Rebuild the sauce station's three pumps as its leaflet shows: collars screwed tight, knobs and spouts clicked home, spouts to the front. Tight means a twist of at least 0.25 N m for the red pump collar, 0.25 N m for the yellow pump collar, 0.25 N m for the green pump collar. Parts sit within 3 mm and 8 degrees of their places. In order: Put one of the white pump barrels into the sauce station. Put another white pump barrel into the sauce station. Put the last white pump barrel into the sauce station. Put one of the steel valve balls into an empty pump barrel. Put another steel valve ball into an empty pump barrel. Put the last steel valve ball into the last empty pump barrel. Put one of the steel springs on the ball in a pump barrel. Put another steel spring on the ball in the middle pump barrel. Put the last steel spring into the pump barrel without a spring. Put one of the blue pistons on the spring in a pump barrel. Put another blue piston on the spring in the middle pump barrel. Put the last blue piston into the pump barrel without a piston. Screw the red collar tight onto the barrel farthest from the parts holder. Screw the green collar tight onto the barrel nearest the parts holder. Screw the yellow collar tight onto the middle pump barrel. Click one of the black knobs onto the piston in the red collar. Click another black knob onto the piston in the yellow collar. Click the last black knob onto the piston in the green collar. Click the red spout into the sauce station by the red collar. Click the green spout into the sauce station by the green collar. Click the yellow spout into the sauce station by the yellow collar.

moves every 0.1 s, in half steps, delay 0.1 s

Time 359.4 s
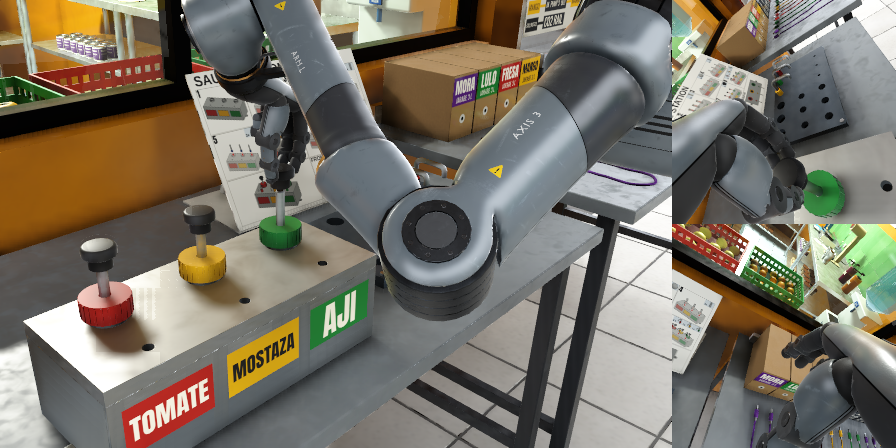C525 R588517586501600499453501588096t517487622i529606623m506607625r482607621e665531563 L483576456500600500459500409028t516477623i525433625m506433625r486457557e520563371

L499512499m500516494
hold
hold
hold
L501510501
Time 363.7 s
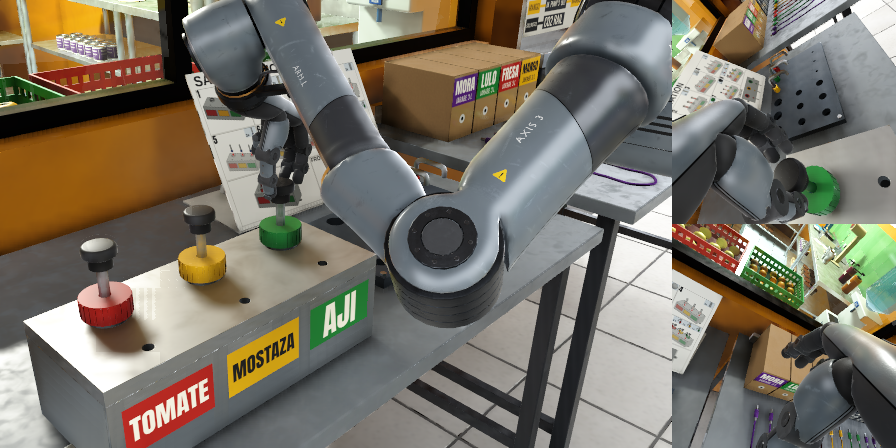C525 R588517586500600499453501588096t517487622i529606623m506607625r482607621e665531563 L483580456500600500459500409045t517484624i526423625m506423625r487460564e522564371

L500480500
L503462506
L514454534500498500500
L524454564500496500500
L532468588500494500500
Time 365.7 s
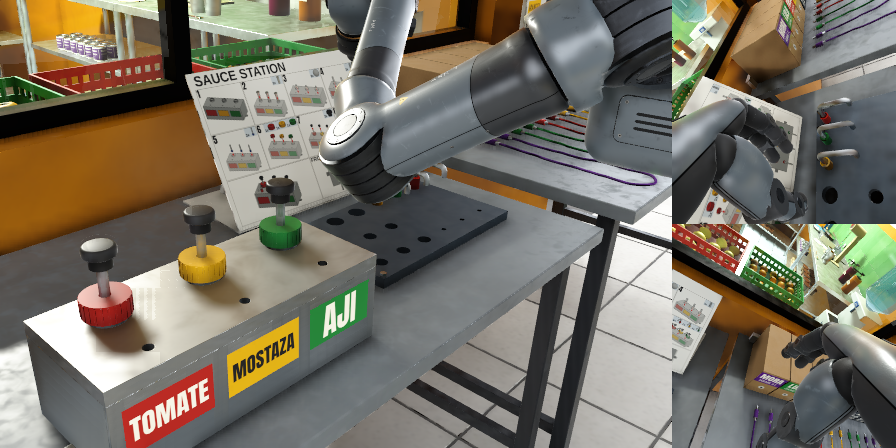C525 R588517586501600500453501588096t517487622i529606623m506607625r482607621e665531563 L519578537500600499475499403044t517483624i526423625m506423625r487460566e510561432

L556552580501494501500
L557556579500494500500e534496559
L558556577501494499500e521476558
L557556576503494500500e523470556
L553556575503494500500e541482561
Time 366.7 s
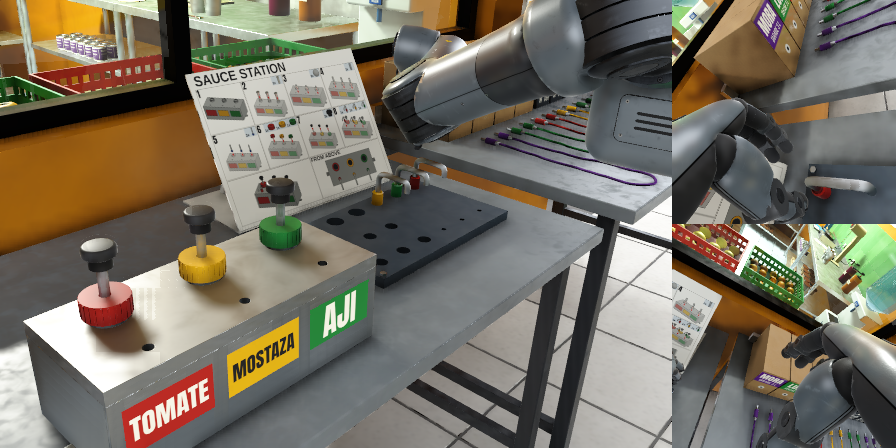C525 R588517586500600499453501588096t517487622i529606623m506607625r482607621e665531563 L546604576500600499484499401044t517483624i526423625m506423625r487460566e529554463

hold
L499500499501500499500
L500502500t500497500i500503500m500504500
L500516500t500495500i499506500m500506500e497496500
L499532499t500495500m500506500e494492500
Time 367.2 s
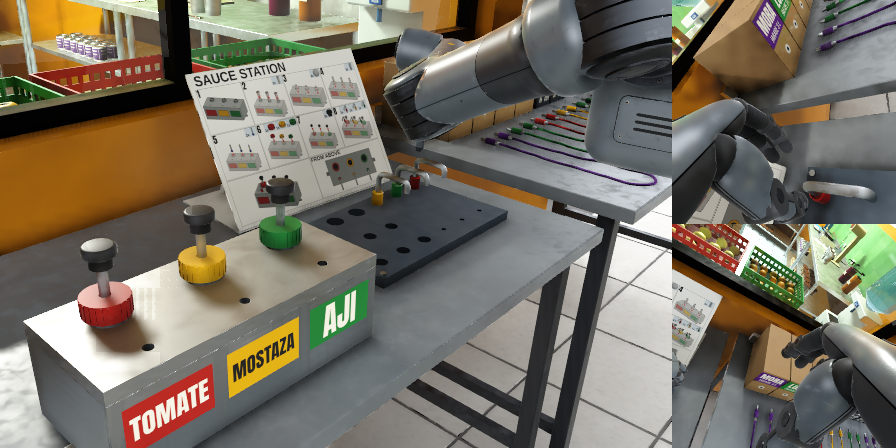C525 R588517586500600499453501588096t517487622i529606623m506607625r482607621e665531563 L546604576500600499485499401043t517483624i526423625m506424625r487460566e530554464

L496550499t500495500i499506500m500505500e496490501
L497560497501500499500t500496500e497492503
L497562497t500495499i500504499m500504499e500492506
L499556499t500499500i500501500m500501500e506492508
L500542500t500499500e510494507
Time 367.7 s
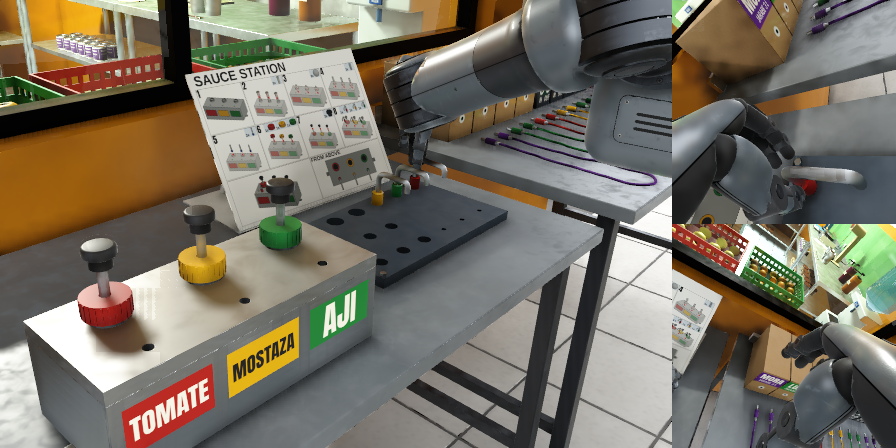C525 R588517586500600499453501588096t517487622i529606623m506607625r482607621e665531563 L545618576500600500485500401028t517476624i525432625m506431625r487460566e529552465

L499530499m500499500e509498506
L499516499e504500501
hold
hold
hold
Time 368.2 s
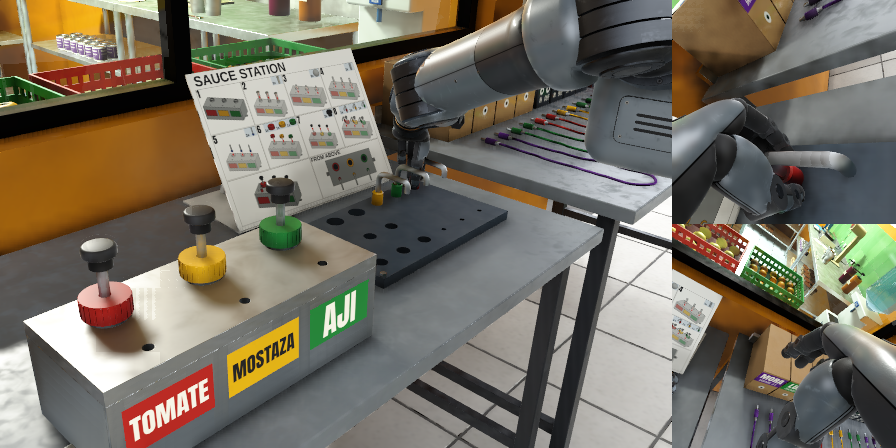C525 R588517586501600499453501588096t517487622i529606623m506607625r482607621e665531563 L545625576500600500485500401027t517475624i525432625m506431625r487460566e531551466

Lt500495500i499506500m500505500
hold
Lt500495500i499506500m500505500
Lt500495500i499507500m500505500
Lt500500499i500502500m500505500
Lt500501500i500501499m500506500
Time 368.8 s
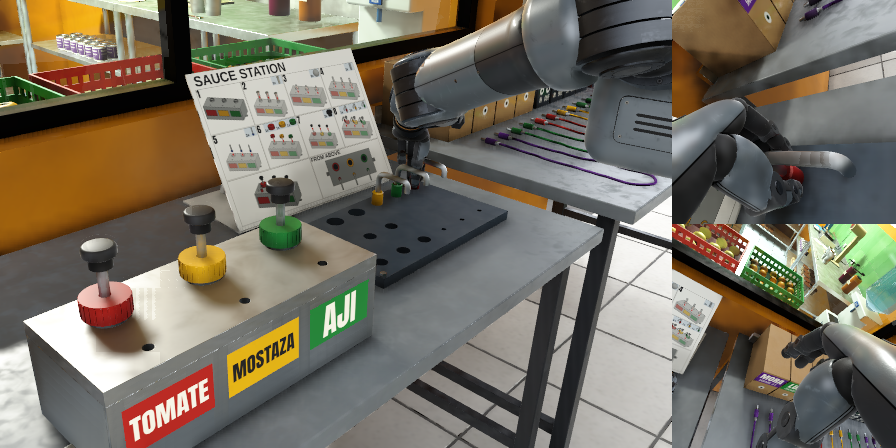C525 R588517586500600499453501588096t517487622i529606623m506607625r482607621e665531563 L545625576500600500485500401017t517471624i525438625m506437625r487460566e531551466

Lt501490497i499507497m500504498r500500499
Lt502479494i499511496m500507496r500500497
Lt502478494
Lt502480494i499510497r500500497
L500488500r500500497e493488501
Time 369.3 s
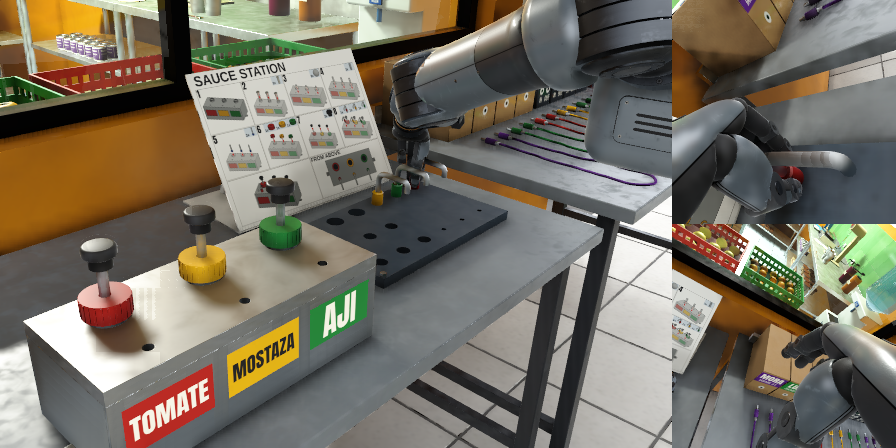C525 R588517586501600499453501588096t517487622i529606623m506607625r482607621e665531563 L545625576500600500485500401014t517469623i525439625m506439624r487460564e531551466

L501468501t502482494m500508496e480472497
L499442499i499511496r500500497e465460493
L493416493t502481494i499512496m500509496r500500497e453456488
L484402482t503478493i499513496m500510496e443454475
L474400466500500500500t503476491i499514495m500511495r500499498e436454462
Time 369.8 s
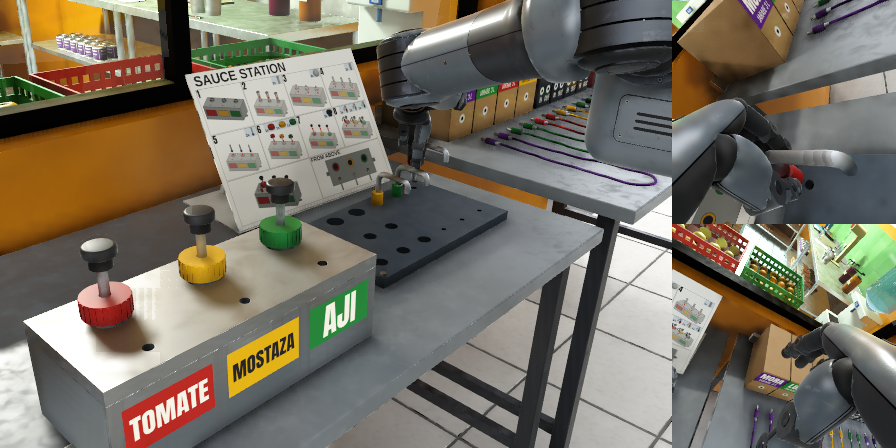C525 R588517586500600499453501588096t517487622i529606623m506607625r482607621e665531563 L545614575500600500485500401013t517469623i525439625m506439624r487460560e524544465

L464408451t503475490i499515495e435468449
L457418441r500499499
L449430432r500499499
L443438427
L442448423
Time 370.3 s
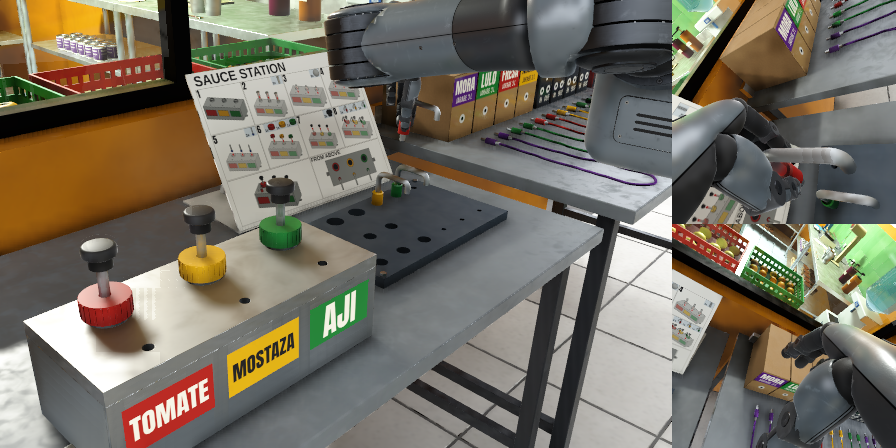C525 R588517586500600499453501588096t517487622i529606623m506607625r482607621e665531563 L535590562500600501485501401013t516468623i525439625m506439624r487459558e507535451

L439454420r500499499
L437460418e463472415
L437466415e468470410
L437468415e477476412
L436470414e484478411
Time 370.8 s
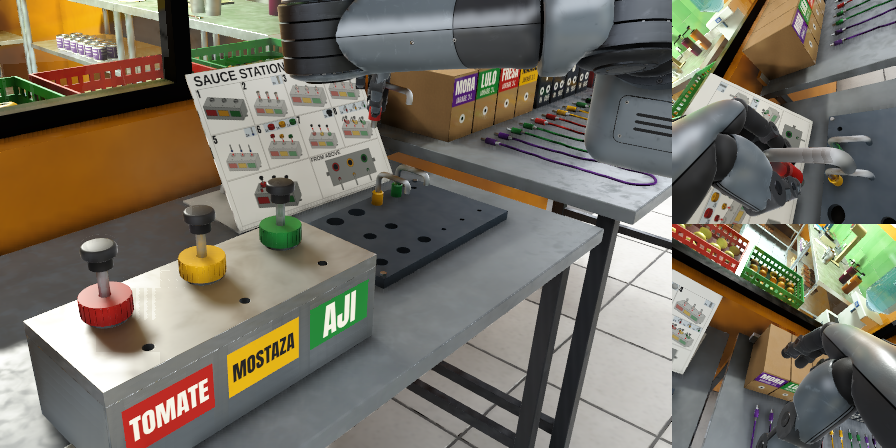C525 R588517586500600499453501588096t517487622i529606623m506607625r482607621e665531563 L519578540500600501485501401013t516468623i525439625m506439624r486457556e495528428

L435470415e490472411
L436472414e495470414
L436470414
L435470415
L435470415
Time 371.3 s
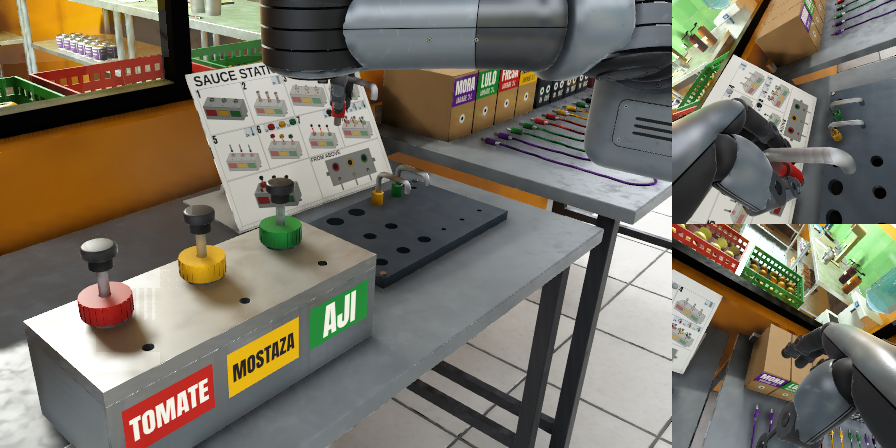C525 R588517586500600499452501588096t517487622i529606623m506607625r482607621e665531563 L501570518500600501485501401013t516468623i525439625m506439624r486457556e493522404

L436472414499500501500
L437472413e522468426
L436472411e524470436
L436474411e527468442
L439480411
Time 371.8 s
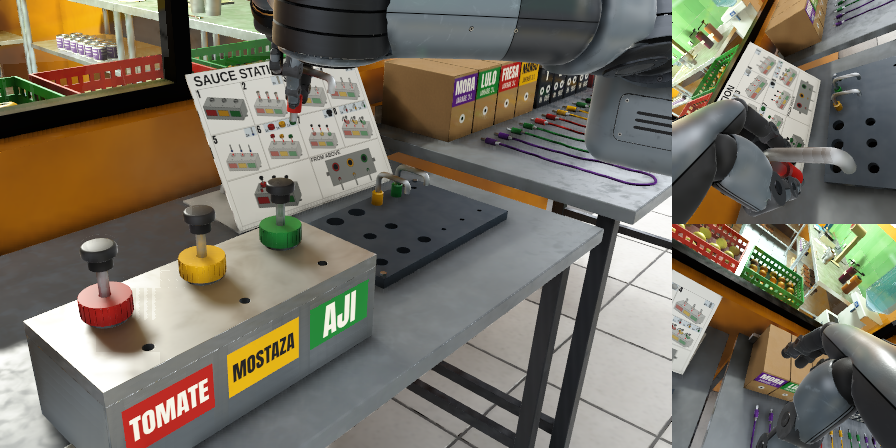C525 R588517586500600499453501588096t517487622i529606623m506607625r482607621e665531563 L484562495499600501485501401013t516468623i525439625m506439624r486457556e499514383

L440478410
L443484407
L446488404
L450494403
L454500401
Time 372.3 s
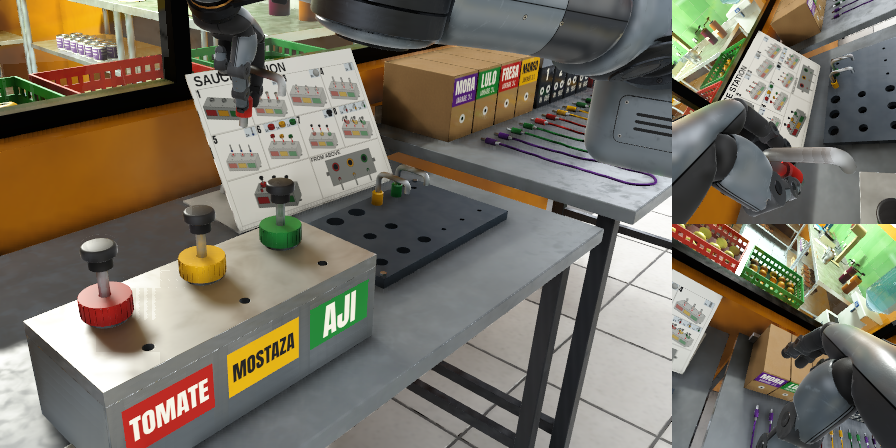C525 R588517586500600499453501588096t517487622i529606623m506607625r482607621e665531563 L469558470500600501485501401013t516468623i525439625m506439624r486457556e507508369

L458506400
L464510400t504479492
L470518397t504480493i499514495m500510495
L475526397t503483495i499512496m500508497
L481534400
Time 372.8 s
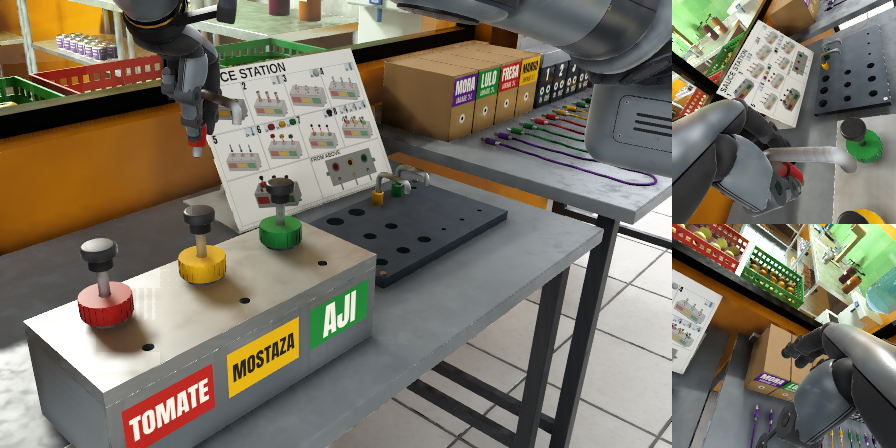C525 R588517586500600499453501588096t517487622i529606623m506607625r482607621e665531563 L458560442500600501485501401013t517468623i525439625m506439624r486457556e517502360

L485538401
L490540400t502482494
L491544401
L492546402t502481493m500508496
L492552408t502480493
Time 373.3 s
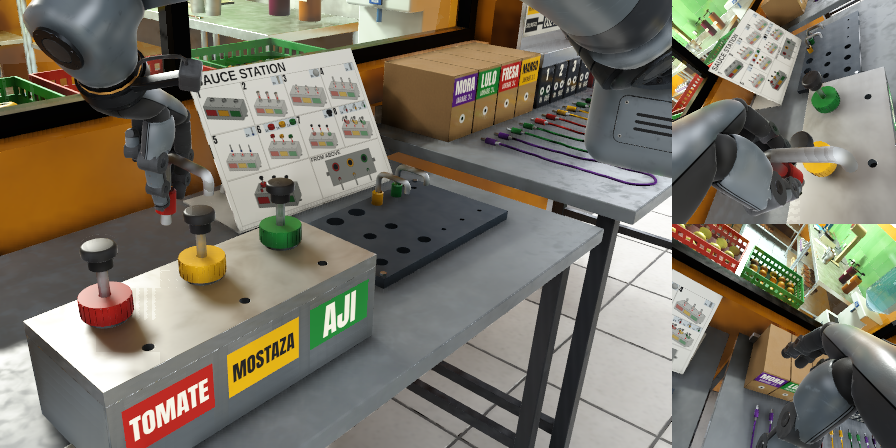C525 R588517586500600499453501588096t517487622i529606623m506607625r482607621e665531563 L454571415500600501486500401013t517469623i525439625m506439624r486457556e523497356

L493560417497500500500i499513495m500509496
L495560436
L497550463
L499532484
hold
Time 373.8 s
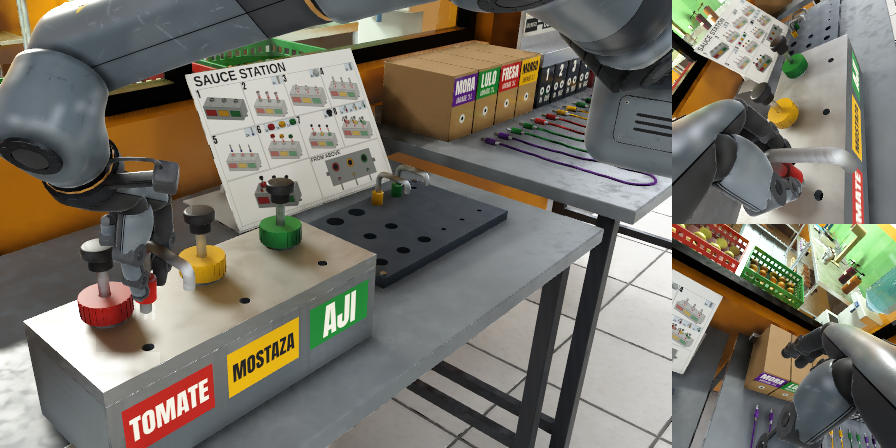C525 R588517586500600499453501588096t517487622i529606623m506607625r482607621e665531563 L452585396500600500485500401013t517469623i525440625m506439624r486457556e523499356

Lt503479493
L501498501
Lt503478492i499513495
L499508499500502497500t503477492i499514495m500510496
L499522496501506490500
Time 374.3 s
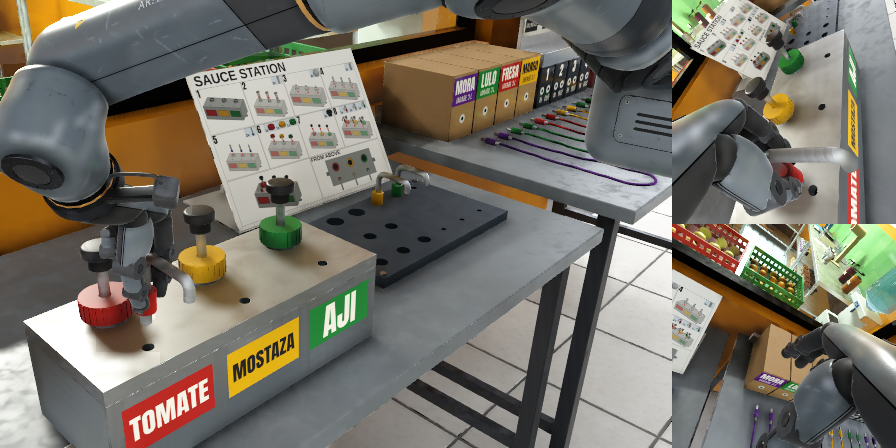C525 R588517586500600499453501588096t517487622i529606623m506607625r482607621e665531563 L452587395500600499485499401013t517469623i525439625m506439624r486457556e522500356

L497530494500506489500t503476491m500510495
L497528497500504492500
L499524499
L501522499
L503516500
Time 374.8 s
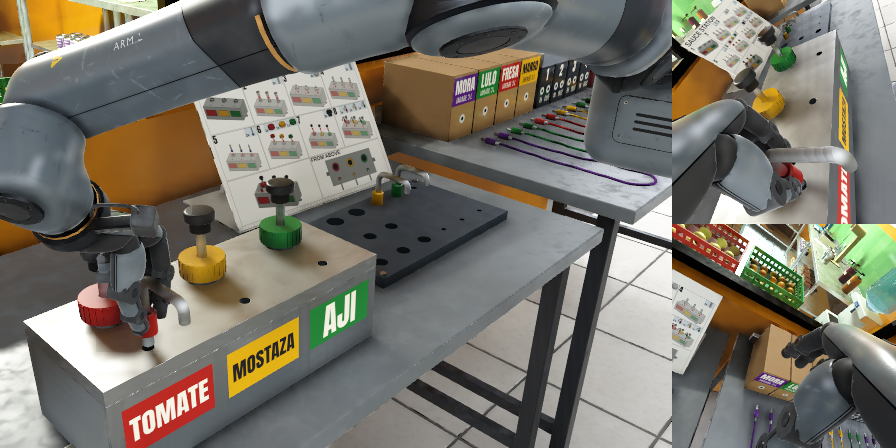C525 R587517586501600499453501588096t517487622i529606623m506607625r482607621e665531563 L452594394507600500482501402013t517469623i525439625m506439624r486457556e518507358

L500506500
hold
hold
L501508501
L501518501
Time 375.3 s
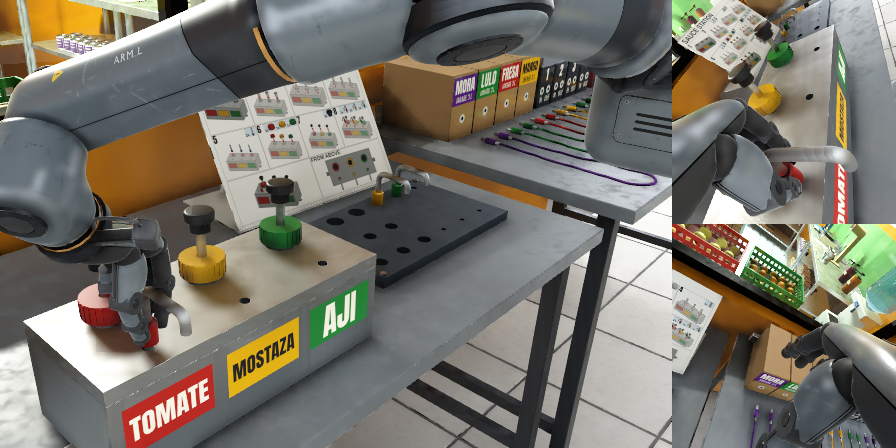C525 R588517586501600499453501588096t517487622i529606623m506607625r482607621e665531563 L452596394507600500482501402013t517469623i525439625m506439624r486457556e517508358

L500524500
L500522500
L501522501499500499500
L501522501
Lt503475491i499514495m500511496
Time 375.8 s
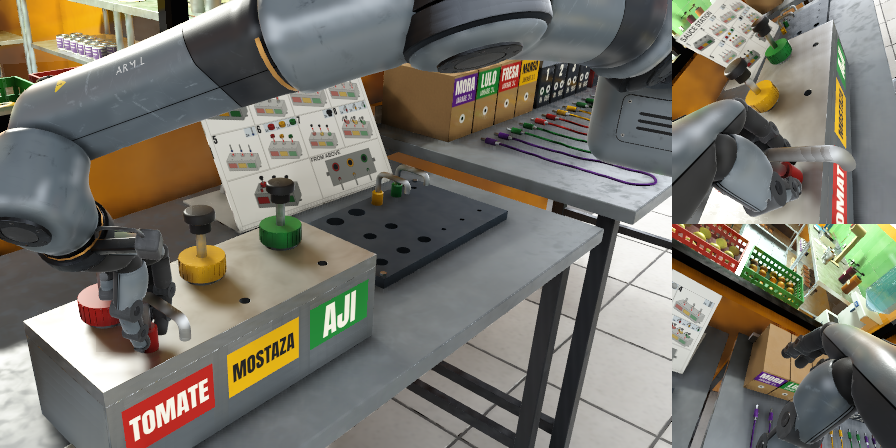C525 R588517586500600499453501588096t517487622i529606623m506607625r482607621e665531563 L452598394506600499482500402013t517469623i525440625m506439624r486457556e516509358

L501518499
L501512499
L503504500
L501496501
L501492501
L501490501
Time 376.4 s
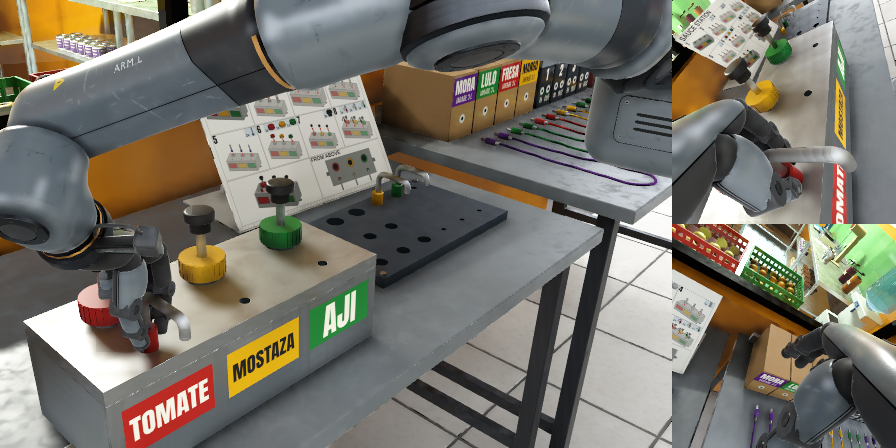C525 R588517586501600499453501588096t517487622i529606623m506607625r482607621e665531563 L452598394507600499482500402013t517469623i525440625m506440624r486457556e517509358

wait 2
Lt501487496i499507497m500506497
R503500500 L501492499t500500499i500501500m500501500
Lt500501500i500499500m500499500
Lt500501500i500499500m500499500
Lt500502500i500498499m500498499
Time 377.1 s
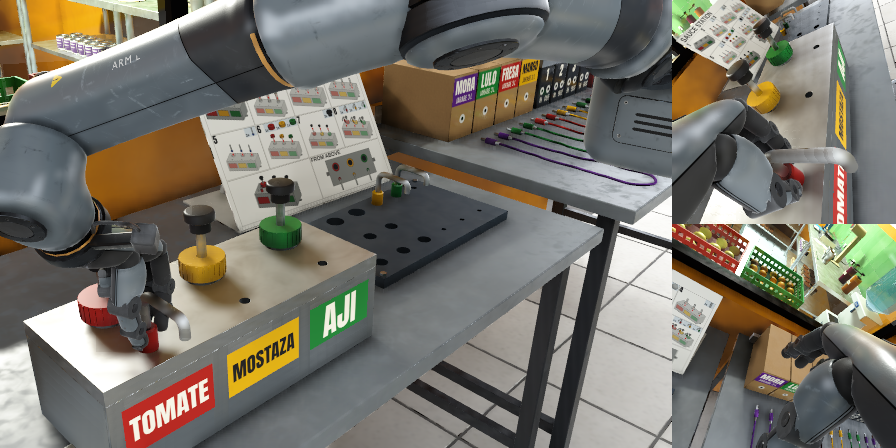C525 R587517586501600499453501588096t517487622i529606623m506607625r482607621e665531563 L452597394507600499482500402017t517471623i525438625m506438625r486457556e517508358

Lt500502500i500498500m500498500
Lt500507500i501492500m500493500r500501504
Lt500504500i501493500m500494500r500501505
Lr500501505
Li500499500r500501506
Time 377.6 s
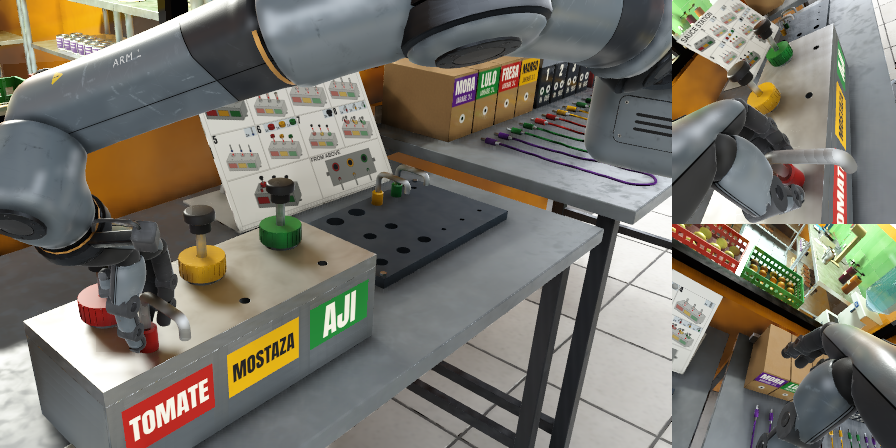C525 R588517586501600499453501588096t517487622i529606623m506607625r482607621e665531563 L452596394507600499482500402029t517476623i526431625m506431625r487458560e517508358

R501500501 L501500501r500501505
Lr500501504
hold
Lr500500501
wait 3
Le501508496
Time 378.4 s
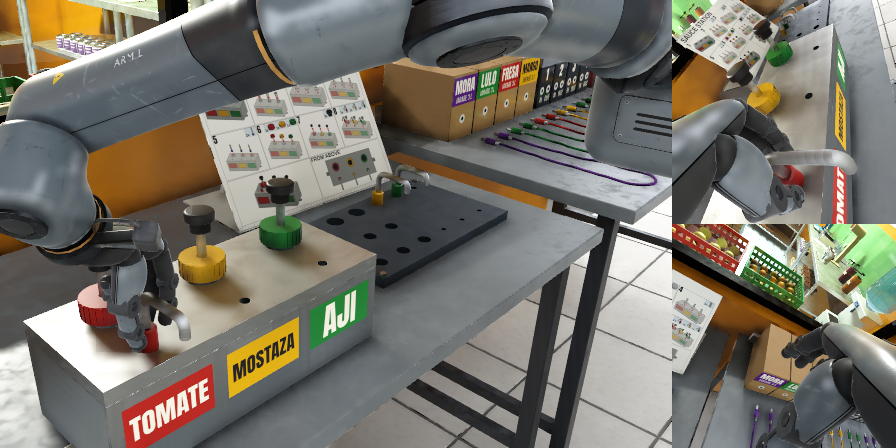C525 R588517586500600499453501588096t517487622i529606623m506607625r482607621e665531563 L452596394507600499482500402030t517476623i526430625m506430625r487460566e517508358

L500500503e506514491
Le507516490
Le507518490
Le508522489
Le508524489
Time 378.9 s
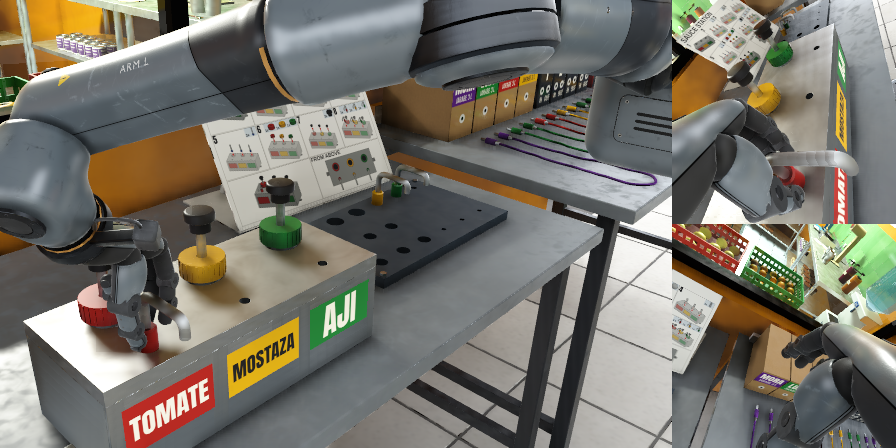C525 R588517586500600499453501588096t517487622i529606623m506607625r482607621e665531563 L452596394507600499482500402030t517476623i526430625m506430625r487460566e518511356

Le510526487
L500500500e511534486
Le511540486
Le514546486
Le513552490
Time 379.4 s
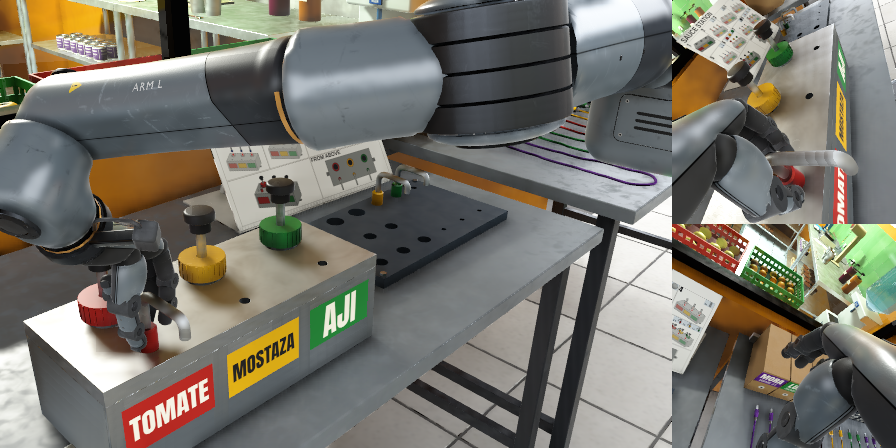C525 R588517586500600499453501588096t517487622i529606623m506607625r482607621e665531563 L452596394507600499482501402030t517476623i526430625m506430625r487460566e521520353

L500500500e513562493
Le514570497
L501500499e514572503
Le513574510
L500500500e510576518
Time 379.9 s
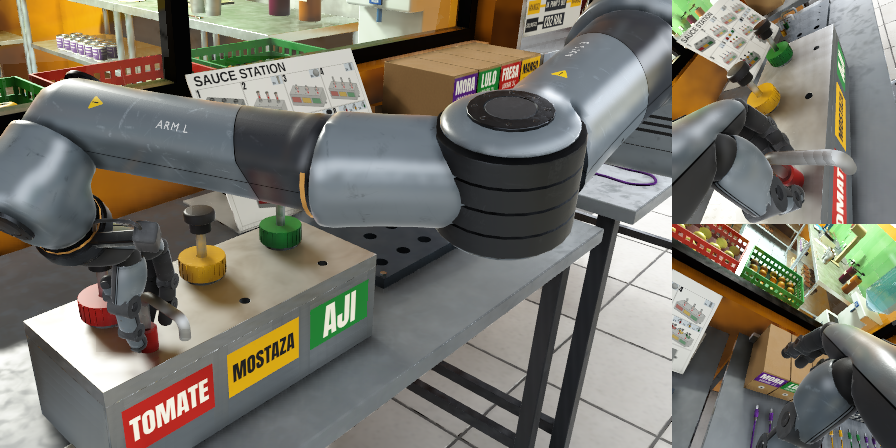C525 R588517586501600499453501588096t517487622i529606623m506607625r482607621e665531563 L452596394507600500482501402030t517476623i526430625m506430625r487460566e525537351

L500500500e506574525
Le504550521
hold
L500500500
hold
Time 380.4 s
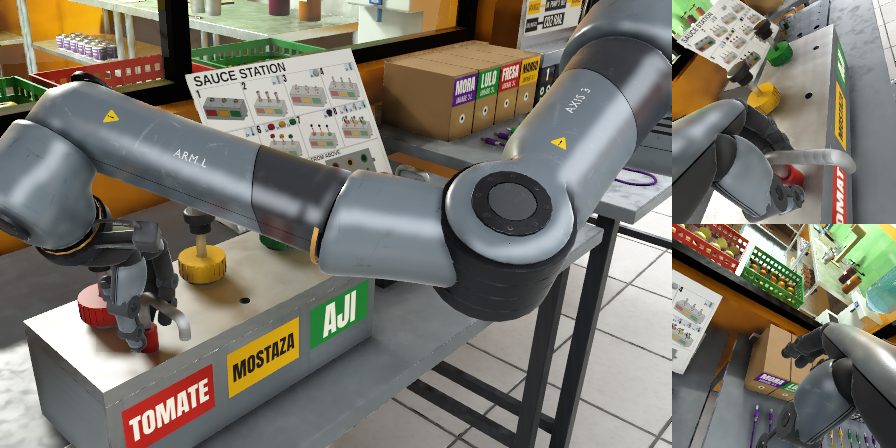C525 R588517586501600499453501588096t517487622i529606623m506607625r482607621e665531563 L452596394507600499482501402030t517476623i526430625m506430625r487460566e527551355

hold
L500480500
L500458500
L501438501
L501426504
L506418520500502500500
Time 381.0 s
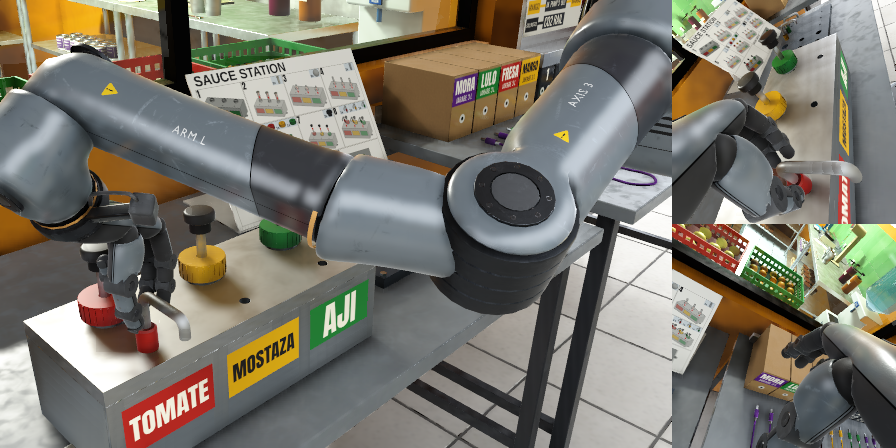C525 R588517586501600499453501588096t517487622i529606623m506607625r482607621e665531563 L452588394506600499482501402030t517476623i526430625m506430625r487460566e527549354

L510418541500504500500
L517438568500504500500
L524462589500506500500
L527476600500506500500
L527482603501506501500
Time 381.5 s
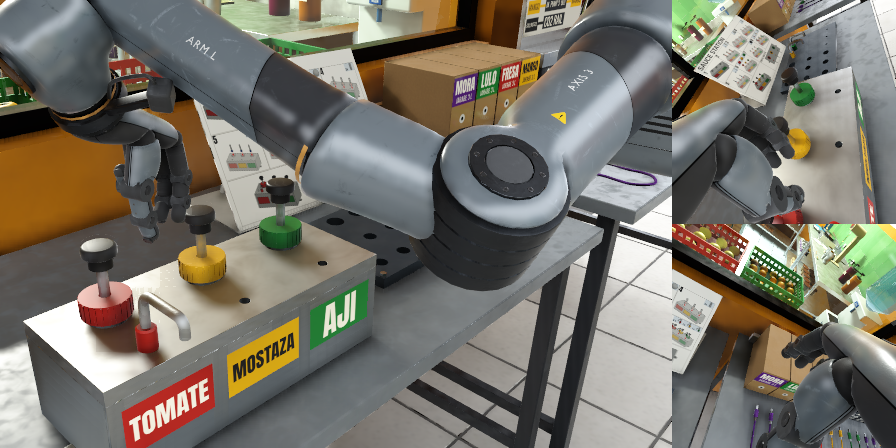C525 R588517586501600500453501588096t517487622i529606623m506607625r482607621e665531563 L456571408506600499478500402030t517476623i526430625m506430625r487460566e524545355

L527486603503506500500e479500518
L530490603503506500500
L534494602501506501500
L537500602501506501500
L540506599503506500500
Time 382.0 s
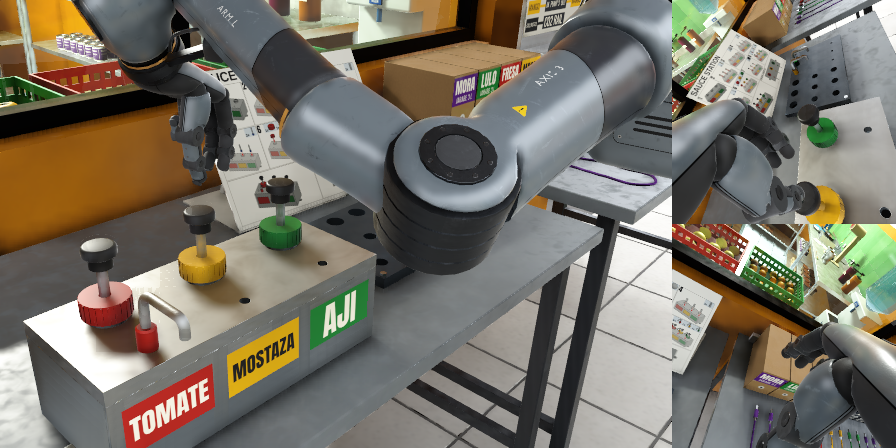C525 R588517586501600500453501588096t517487622i529606623m506607625r482607621e665531563 L464567436505600498472500404030t517476623i526430625m506430625r487460566e517545361

L541510597504506501500
L544514597503506503500
L546518596501506501500
L546520596501506501500
L549522596503506500500
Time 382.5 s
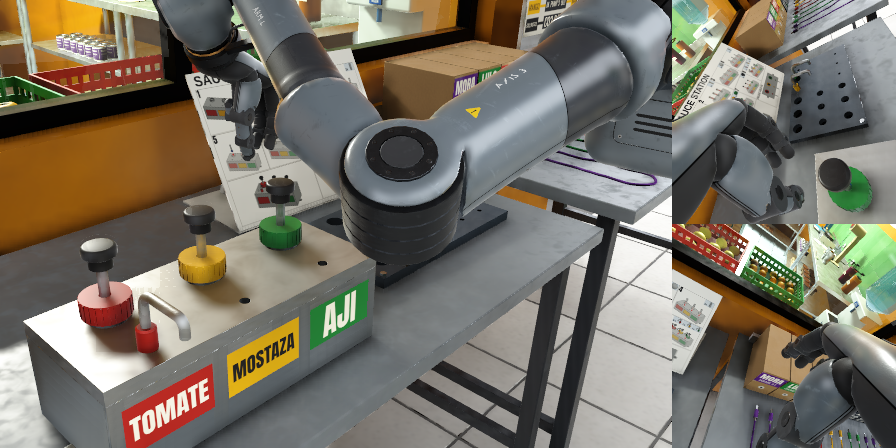C525 R588517586501600500453501588096t517487622i529606623m506607625r482607621e665531563 L476570462504600499467500406030t517476623i526430625m506430625r487460566e511549372

L550526595503506500500
L550528592501506501500
L551528590501506501500
L551530590503506503500
L553532589503506503500
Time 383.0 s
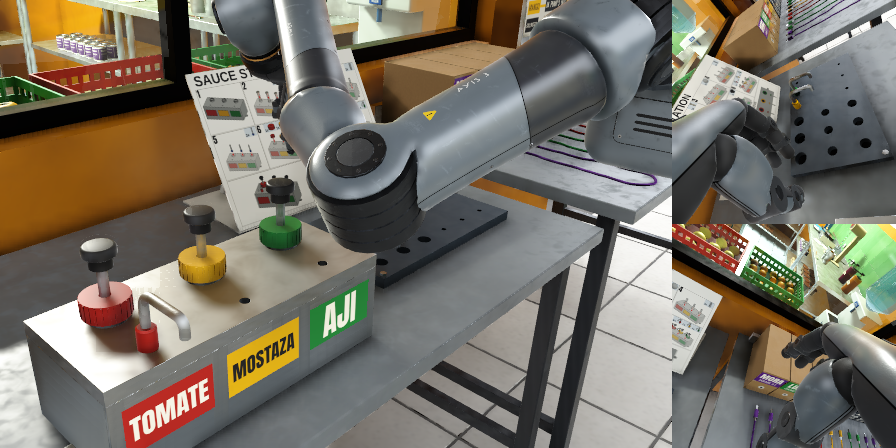C525 R588517586501600500453501588096t517487622i529606623m506607625r482607621e665531563 L489576488504600499461500408030t517476623i526430625m506430625r487460566e506555388

L553532589501506501500
L551532590501506501500
L551532590501506501500
L553532589501506501500
L554532590503506500500
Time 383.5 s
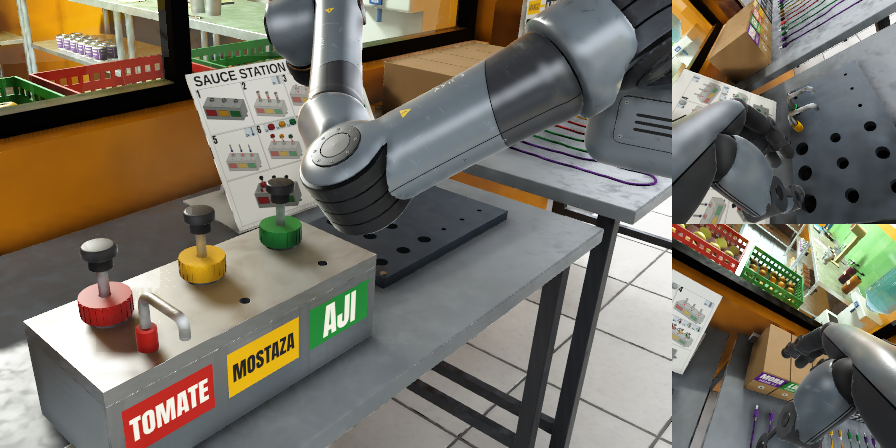C525 R588517586501600500453501588096t517487622i529606623m506607625r482607621e665531563 L504585512502600499456500410030t517476623i526430625m506430625r487460566e505559407

L553532589501506501500
L551532590501506501500
L551532590501506501500
L553532589503506503500
L553532589503506503500
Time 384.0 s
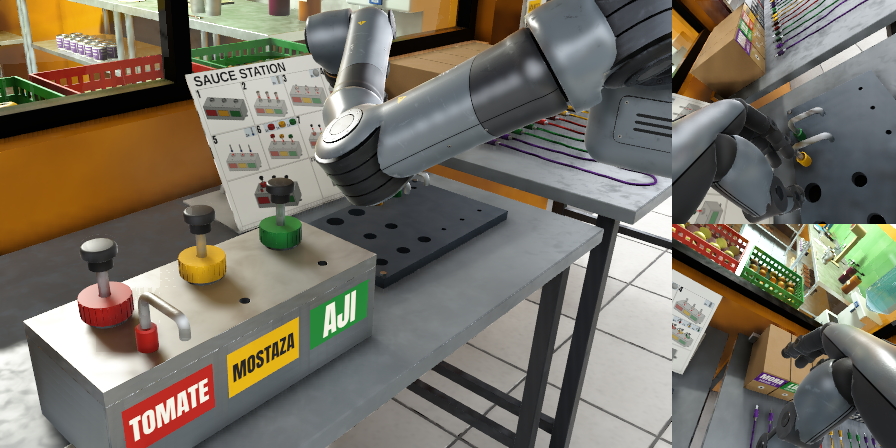C525 R588517586501600500453501588096t517487622i529606623m506607625r482607621e665531563 L518593536502600499450500413030t517476623i526430625m506430625r487460566e509561429

L554532590501506501500
L551532587501506501500
L548530582
L537524562501504501500
L526516542
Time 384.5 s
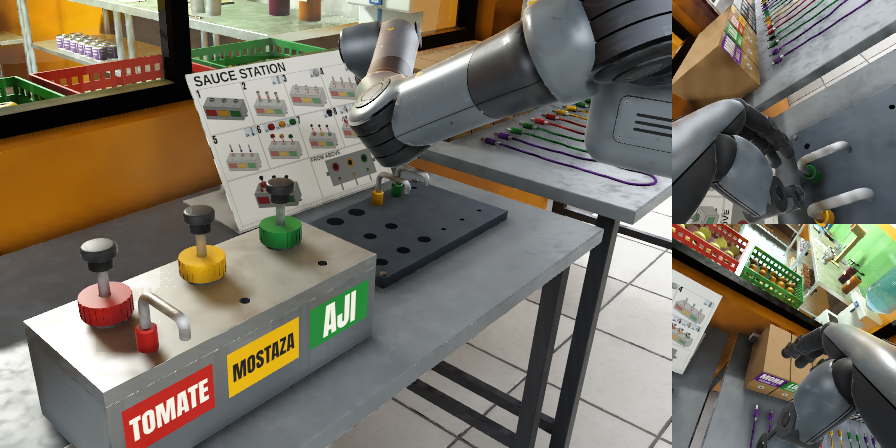C525 R588517586501600500453501588096t517487622i529606623m506607625r482607621e665531563 L532601559501600499446499416030t517476623i526430625m506430625r487460566e519558452

L510508521
L501504504503500500500
hold
hold
hold
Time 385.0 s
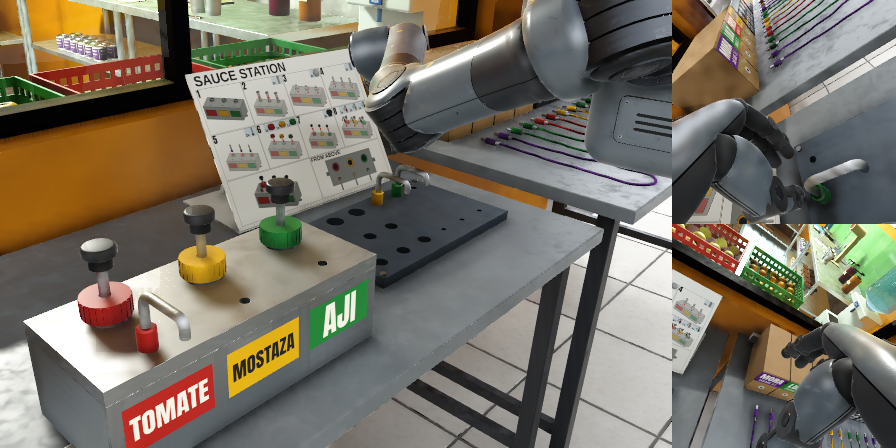C525 R588517586501600500453501588096t517487622i529606623m506607625r482607621e665531563 L535603565500600500445500417030t517476623i526430625m506430625r487460566e523556457

L501500501
L501508501t500498500i500502500m500501500
L500524500t501494499i500504499m500503499r500500499
L499544499t500499500i500502500m500501500r500500501
L499560499i500499500
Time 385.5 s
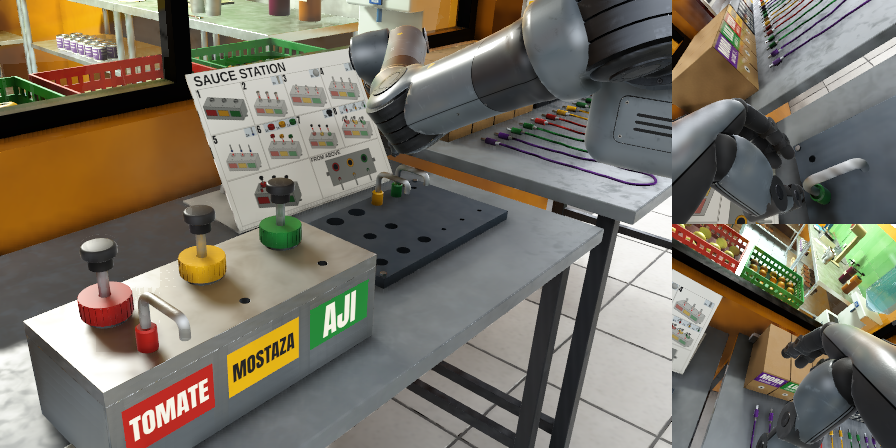C525 R588517586500600499453501588096t517487622i529606623m506607625r482607621e665531563 L535606565500600500445500417026t517474623i525432625m506431625r487460566e524557458

L500564500r500500501
L500562500
L500554500
L500540500e510500507
L500524500e501494504
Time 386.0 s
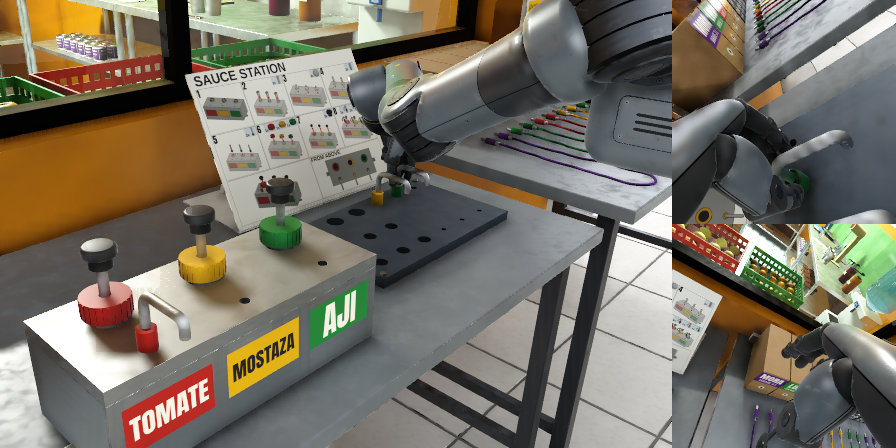C525 R588517586501600499453501588096t517487622i529606623m506607625r482607621e665531563 L535622565500600500445500417027t517475623i526431625m506431625r487460567e529560459

L500510500
hold
hold
hold
Lt500495500i499506500m500505500
hold
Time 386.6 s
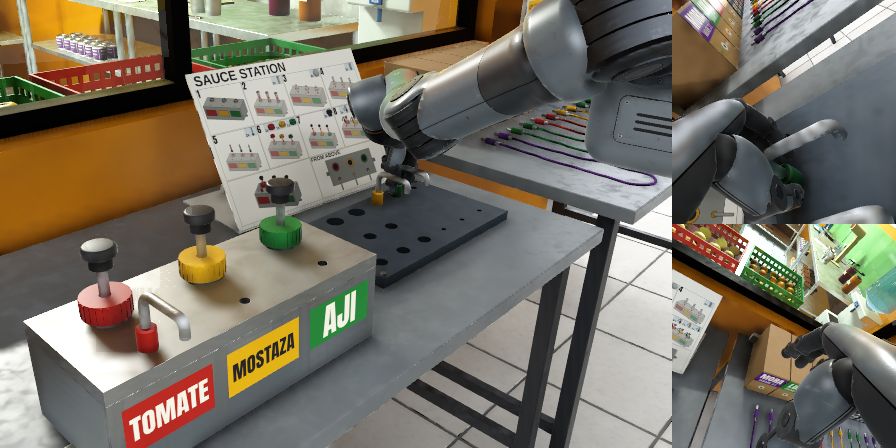C525 R588517586500600499453501588096t517487622i529606623m506607625r482607621e665531563 L535625565500600500445500417027t517475623i525431625m506431625r487460567e530559460

Li499506500m500505500
Lt500501500i499506500m500505500
Li499506500m500505500
Li499506500m500505500
Lt501495499i500503499m500502499
